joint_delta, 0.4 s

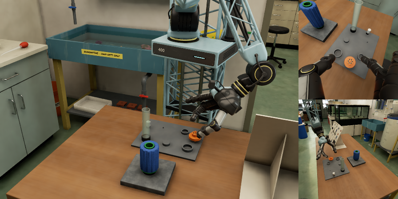R joints -29 47 31 118 -72 70 -107, 505 311 943, 42 -55 -72, -78 -63 2, 77, tips 0 -51 175, 30 125 157, 0 50 178, -30 125 157. Torso joints 580. Camera 1315 644 1477, -74 -50 -45, -56 83 0

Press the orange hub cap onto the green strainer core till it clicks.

R498502501504510505509501t500500500i500500500m500501500r500499501
